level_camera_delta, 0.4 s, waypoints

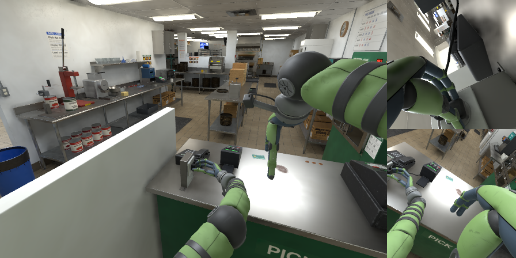R 204 263 414, 0 100 0, 35 0 94, 118, tips 15 -28 141, 23 110 144, 6 110 144. L 14 587 843, -95 4 31, -30 8 -95, 35, tips 14 -18 147, 23 -67 144, 6 -69 144. Camera 1659, 0 39 92, 100 0 0

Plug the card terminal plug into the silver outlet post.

R498500500500500500500 L498502500499499499506t500503500i500497499m500496499
